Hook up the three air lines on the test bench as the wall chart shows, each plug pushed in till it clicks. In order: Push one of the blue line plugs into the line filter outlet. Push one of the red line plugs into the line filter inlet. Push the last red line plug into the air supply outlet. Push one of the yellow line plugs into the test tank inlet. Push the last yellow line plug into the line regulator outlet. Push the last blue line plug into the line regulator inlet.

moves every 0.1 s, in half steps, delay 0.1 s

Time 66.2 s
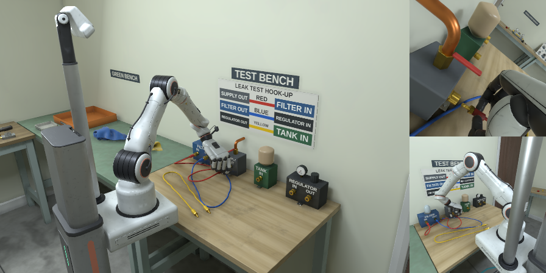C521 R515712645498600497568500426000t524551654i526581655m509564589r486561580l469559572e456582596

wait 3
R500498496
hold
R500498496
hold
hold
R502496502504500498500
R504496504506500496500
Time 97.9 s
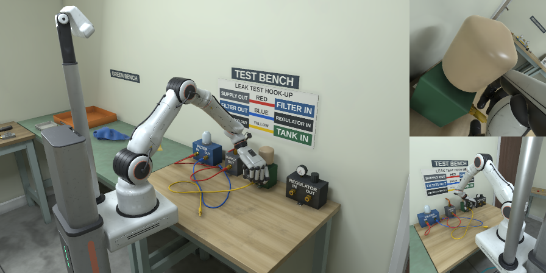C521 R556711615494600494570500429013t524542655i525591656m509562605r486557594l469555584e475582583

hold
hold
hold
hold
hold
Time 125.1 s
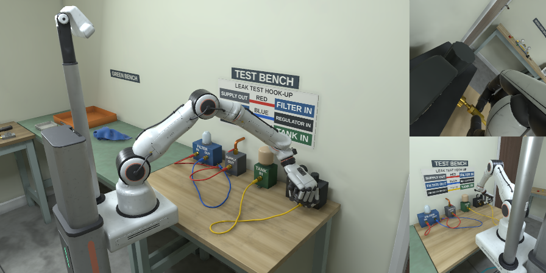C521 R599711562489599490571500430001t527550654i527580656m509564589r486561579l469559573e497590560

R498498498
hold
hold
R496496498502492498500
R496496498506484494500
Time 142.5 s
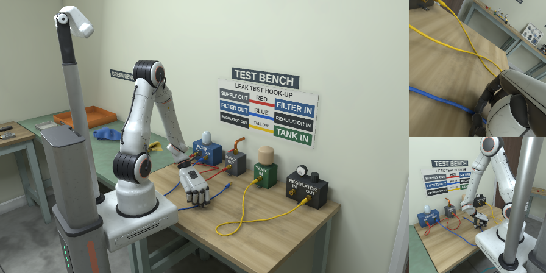C521 R488721584500600500557500418000t525556655i527576657m509564589r485561580l469560572e447562572

hold
Rt502515491i502486492m500499501l500500501
Rt501504495i500497496m500498506r500499502l501498505
Rt500490499i498511499m500497511r500497509l502496510
Rt500484501i497517500m500500509r500497512l501498506
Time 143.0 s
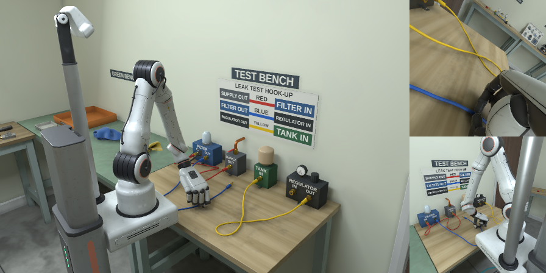C521 R488721584500600500557500418000t525555655i527576656m509563591r485561580l469559574e447562572

Rt499483503i497517502m500500506r500498509
Rt500492501i499507501m500500503r500499504l500500502
Rt500498499m500500505r500500502
Rl500500502
Rt500501499l501500502
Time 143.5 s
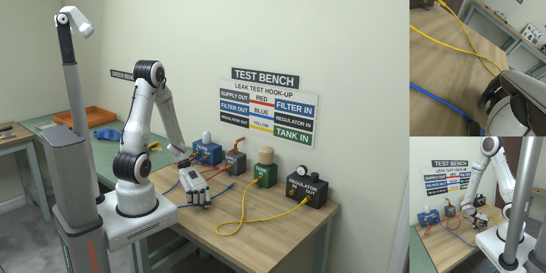C521 R488721584500600500557500418018t524539655i524594657m509562603r486557593l469556582e446562572

hold
hold
Rl500499501
hold
hold
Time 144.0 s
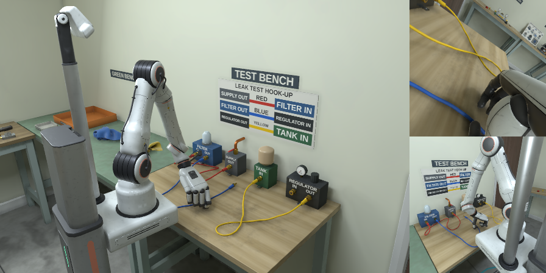C521 R488721584500600500557500418017t524539654i524594657m509562605r486557594l469555584e446562572

hold
hold
hold
hold
hold
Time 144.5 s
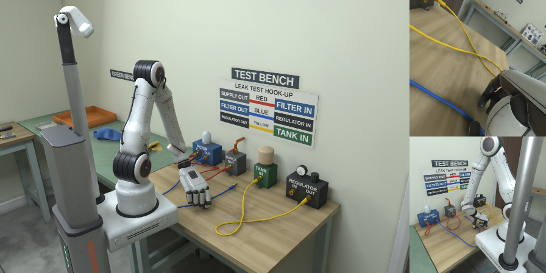C521 R488721584500600500557500418017t524540654i524594657m509562605r486557594l469555584e446562572

hold
hold
hold
hold
hold
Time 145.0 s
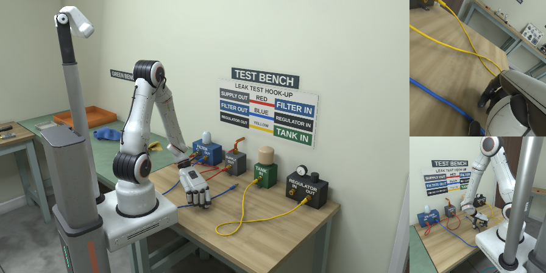C521 R488721584500600500557500418017t524540654i524594657m509562605r486557594l469555584e446562572

hold
hold
hold
hold
hold
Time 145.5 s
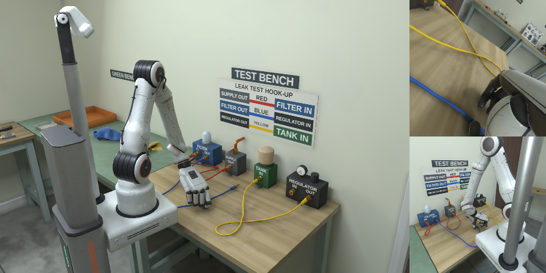C521 R488721584500600500557500418017t524540654i524594657m509562605r486557594l469555584e446562572

hold
hold
hold
hold
hold
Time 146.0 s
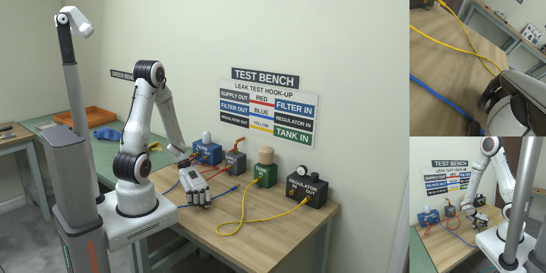C521 R488721584500600500557500418017t524540654i524594657m509562605r486557594l469555584e446562572

hold
hold
hold
hold
hold
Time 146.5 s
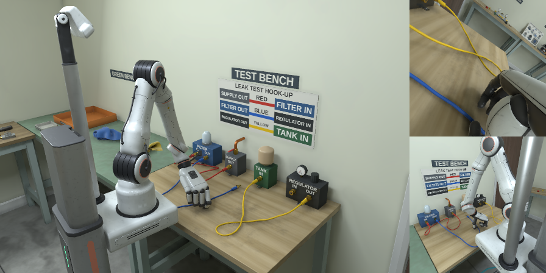C521 R488721584500600500557500418017t524540654i524594657m509562605r486557594l469555584e446562572

hold
hold
R502474500
R508450504t500503499i500497499m500500499r500500499l501500499
R528438521500498500500t500502500i500498500m500500501r501500500l501500500
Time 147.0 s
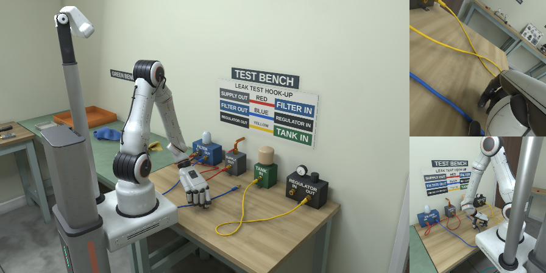C521 R489717584500600500557500418017t524540654i524594657m509562605r486557594l469555584e444560567

R549444537500496500500t500503499i500497499m499500500r500500499
R567458548500496500500t500507498i501493497m500500496r500500496l501501497
R575474554500496500500t500499500i500499500m500500501r500500501l500500501
R579486558498494498500t500502500i500497500m500500499r500500499l500500499
R579492558500494498500t500497502i499503502m500500503r500500502l500500502
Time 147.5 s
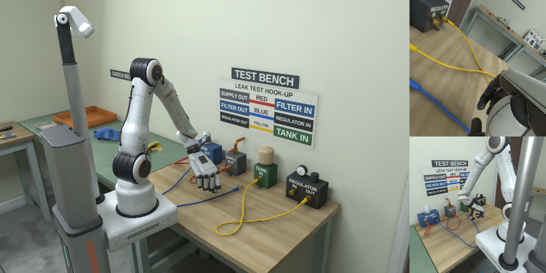C521 R504706596499600500559501419010t524544653i525589655m509562604r486557593l470555583e448561567

R577498558500494498500
R577504556500494498500
R567512550502494498500
R555518539502496496500
R539518527502496496500
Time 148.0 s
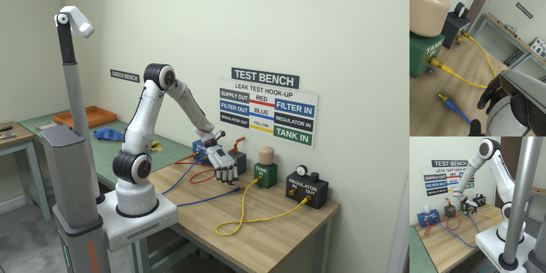C521 R523707611498600499563500423012t524543655i524591657m509562605r486557593l470556584e458569578

R528514519
R514506508
hold
hold
hold
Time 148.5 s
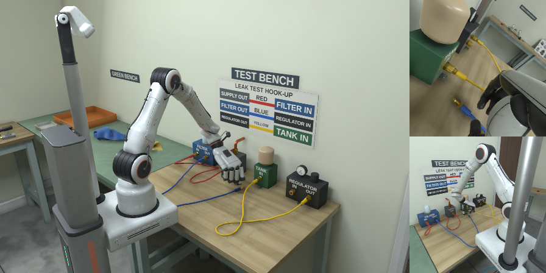C521 R528709615500600500564500423013t524543655i524591657m509562605r486557593l470556584e461571580

R512512496500506500500
R524524495500514500500
R528536495500518500500
R524540497502518500500
R514538496502512500500
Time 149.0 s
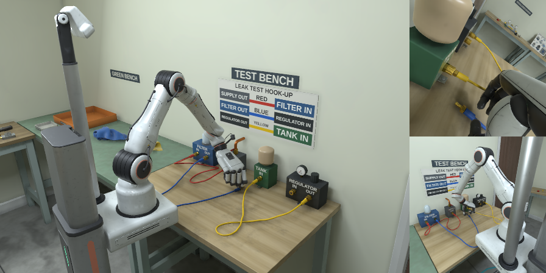C521 R533715614499600500556500417013t524542655i524591657m509562605r486557593l470556584e467578585

R506528498500506498500
R500518498
R500514498
hold
hold
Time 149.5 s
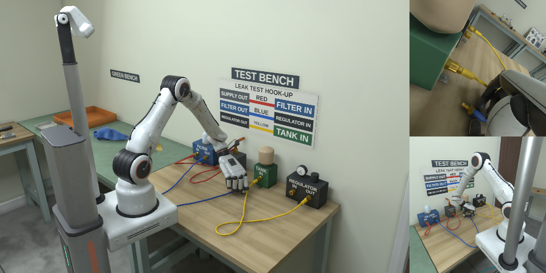C521 R535721614501600500552499415012t524542655i525590656m509562605r486557593l470556584e469581587

Rt500504500i500498501
Rt500506500i500496501
hold
Ri500496501
Rt500502500i500496501
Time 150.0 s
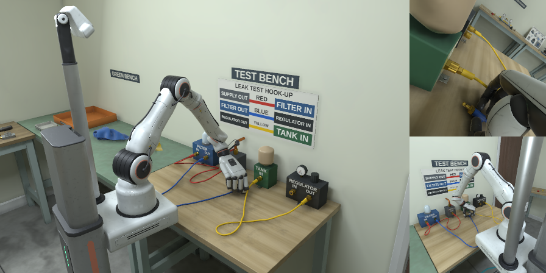C521 R535721614501600500552499415005t524548654i525587656m509562605r486557593l470556584e469581587

Ri500496501
Rt500503500i500496501
Rt500503500i500496501
R496506500t500501499i500499500
Rt501508496i501492497m500500496r500500497l501500498
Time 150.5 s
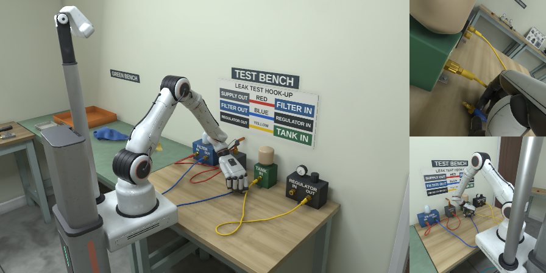C521 R535721614501600500552499415001t524550655i525584656m509562605r486557593l470556584e469581587

Rt502514494i503487494m500499495r500500496l501501496
Rt502515493i503485493m500500495r500500496
Rm500500495r500500496l501501496
Ri502486494m500500495r500500496l501501497
Rm500500496r500501496l501501497
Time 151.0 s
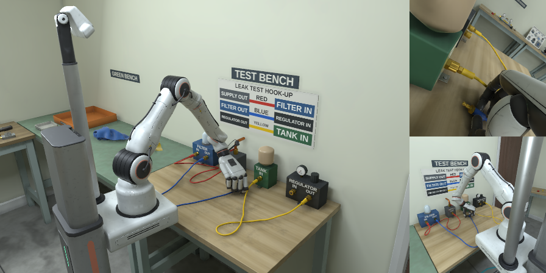C521 R535722614501600500552499415000t524552653i526582655m509562597r486557587l470557578e469581587

Rm500500496r500501496l500501497
Rm500500496r499501496l500501497
R498498498m500500496r499501496l500501497
R498476498
R504448492500498502500t502515493m500502498r500502498l500501498
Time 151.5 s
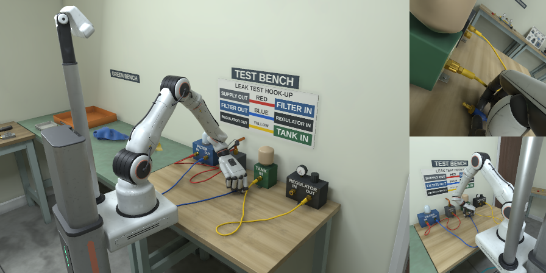C521 R535720614500600500552499415000t524552654i526582656m509562591r486558581l469559574e469580586

R523426475500494502500
R541426453500492502500
R558450431500490502500i502485493m500501499r499502499
R568480420500490502500
R574496416500490500500
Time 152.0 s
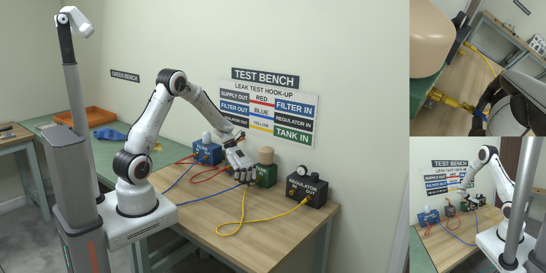C521 R547706601498600500559501419000t524552654i526582656m509564589r485561580l469560573e469572573

R572500418498492500500
R572502416498492500500
R574504416498490498500
R576506420498490498500
R578508428498492498500
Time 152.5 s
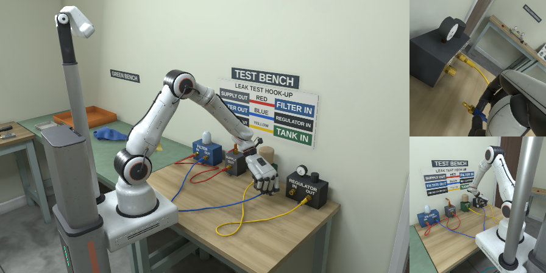C521 R565707581497600500565502424000t524552654i526582656m509564589r485561580l469560572e475572566

R575514456498492498500
R568520482498494498500
R550520507498496498500
R532516519
R514508516
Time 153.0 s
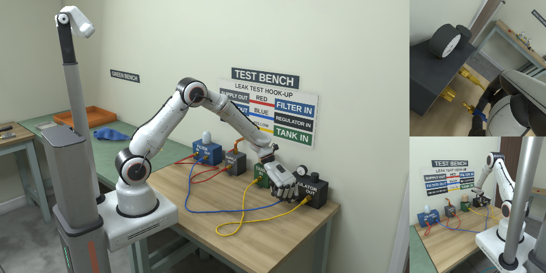C521 R582711574495600498569502428000t524552654i526582656m509564589r485561580l469560572e486579563

hold
hold
hold
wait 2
R498500500
hold
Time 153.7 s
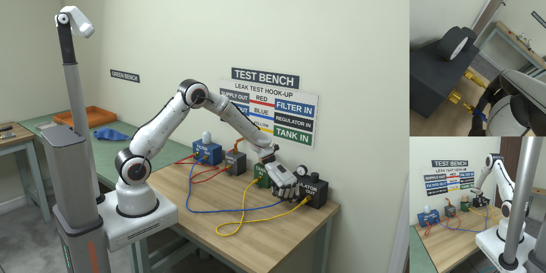C521 R584712576497600498569501428000t524552654i526582656m509564589r485561580l469560572e488581564

hold
hold
hold
R502492502500496500500
R506488504498494502500
R506490504
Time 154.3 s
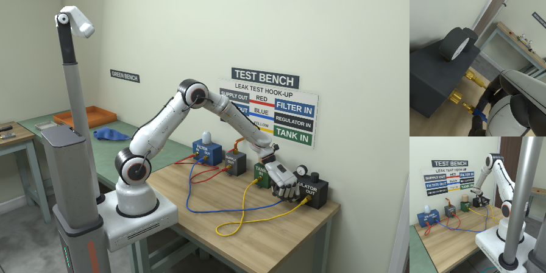C521 R584711576496600497571501430000t524552654i526582656m509564589r485561580l469560572e487581564

R504496504
R502498504
R502498504
R504498504
R506498504
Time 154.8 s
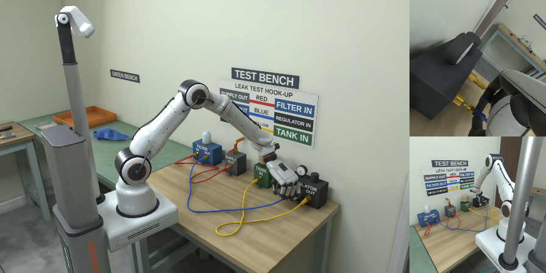C521 R585711577496600497571501430000t524552654i526582656m509564589r485561580l469560572e488582565

R504498504
R502498504
hold
R500498500
hold
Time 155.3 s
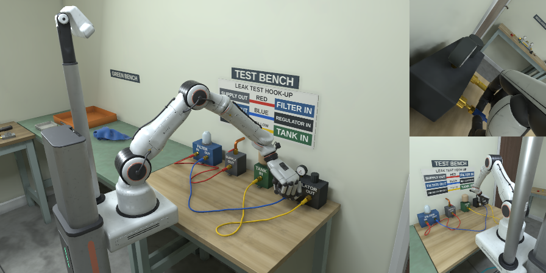C521 R586711578496600497571501430000t524552654i526582656m509564589r485561580l469560572e489583565

hold
R504498504
R510498508
R512498510
R510496512500500500500
R508494510
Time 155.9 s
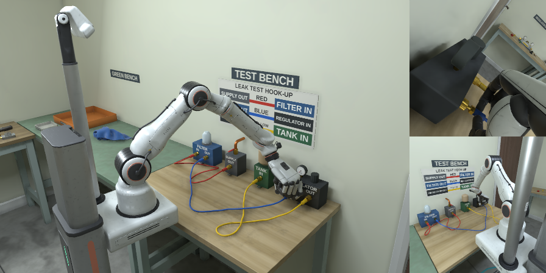C521 R588711580496600497571501430000t523552654i526582656m509564589r485561580l469560572e490585566

R508494508
R508496508
R510500508
R508500510
R506498512
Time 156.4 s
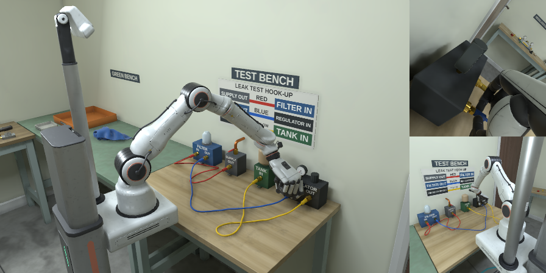C521 R589711581495600497571501429000t521552654i526582656m509564589r485561580l469560572e490586567

R508494512
R510492510
R512494510
R510500506
R506498508
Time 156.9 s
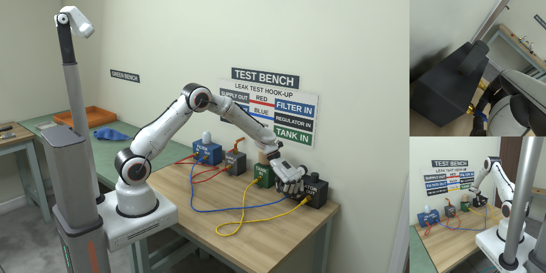C521 R590711582495600497571501429000t522552654i526582656m509564589r485561580l469560572e491586567

R504498510
R502498506
R500498500
R498498498
R496498496
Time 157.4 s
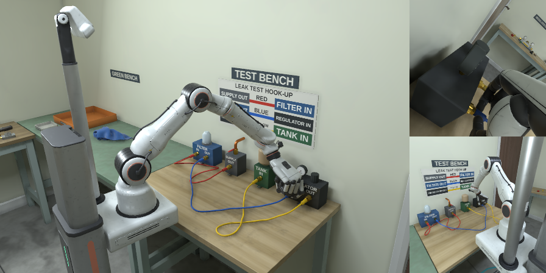C521 R590711582496600497571501429000t522552654i526582656m509564589r485561580l469560572e490586567

R498498500
R500498502
R502498502
hold
Rt505515493i503485491
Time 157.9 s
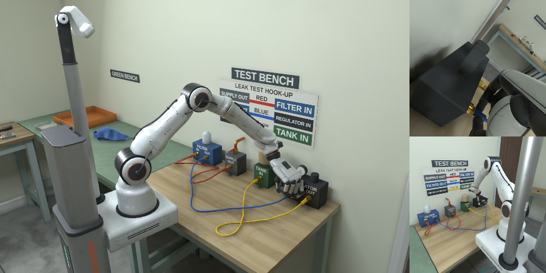C521 R590711582496600497571501429001t522551654i526582656m509564589r485561580l469560572e491586567

hold
Rt503511496i502489494
Rt501504499i501496499
Rt500499500i500500501
Ri500501500
Rt501499499i500502499
Rt501498499i500502499
Rt501494501i499506500m500499503r500499502l500499502
Rt501492501i499507500m500499508r500500505l500500504
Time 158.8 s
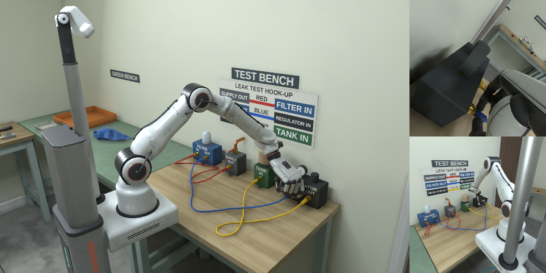C521 R590711582496600497571501430007t523547654i525586656m509564590r485561580l469559573e491586567

Rt501495500m500499508r500497508l500498505
Rt501498500m499500509r500499504l501497508
Rm499499508r501496506l502497505
Rm500500503r500498505l501498504
R498498500m500500503l501500503
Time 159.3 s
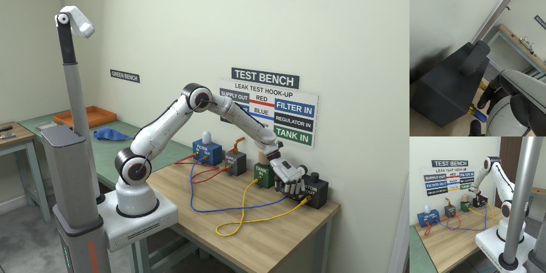C521 R590711582495600497571501430014t524542655i525592656m509562603r486556591l470555582e491586567

Rm500500503r500500503
Rr500501502
Rl500500501
hold
R498494498
R496472496
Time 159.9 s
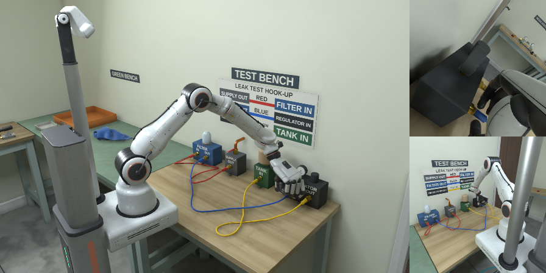C521 R590711582495600497571501430014t524542655i525592656m509562605r486557594l469556585e490586567

R492444492
R480422480
R465416465
R449422451
R439436441
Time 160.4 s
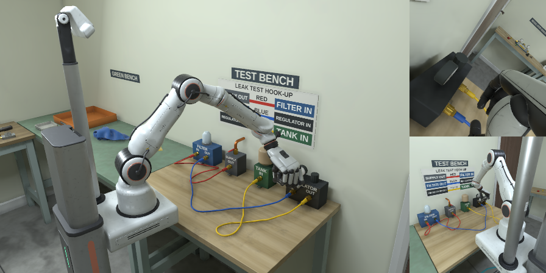C521 R583692575496600497571501430014t524542655i525592656m509562605r486557594l469556585e479573560

R434444432
R432450432
R430454432
R432456432
R439458441
